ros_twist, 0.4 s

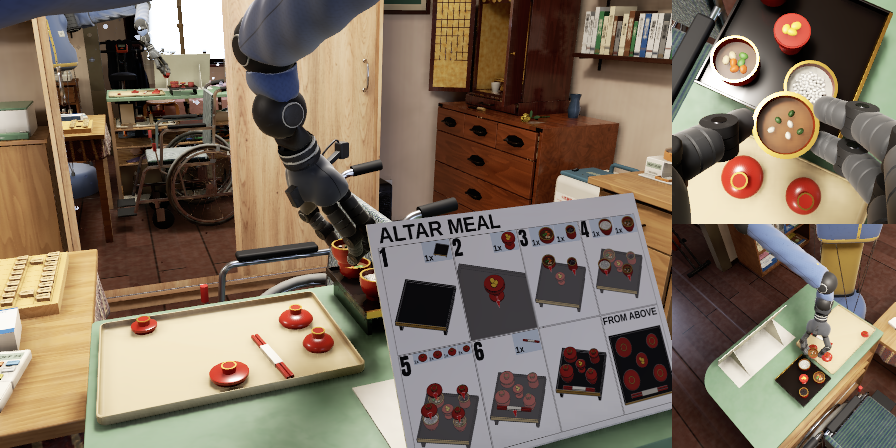R 928 -205 150, 45 -16 -88, -34 -94 0, 43, tips 0 -33 177, 15 32 178, -15 32 178. Base. Camera 117 -639 502, 83 46 -33, 48 -87 0

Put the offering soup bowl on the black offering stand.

twist: {linear: {x: 0.171, y: -0.165, z: -0.011}, angular: {x: -0.01, y: 0.01, z: -0.40}}
gripper: {position: 0.028}
thumb: {thumb_x: 0.000, thumb_y: 0.000, thumb_z: 0.000}
index: {index_x: 0.000, index_y: 0.000, index_z: 0.000}
middle: {middle_x: 0.000, middle_y: 0.000, middle_z: 0.000}
cmd_vel: {linear: {x: 0.000, y: 0.000}, angular: {z: 0.000}}
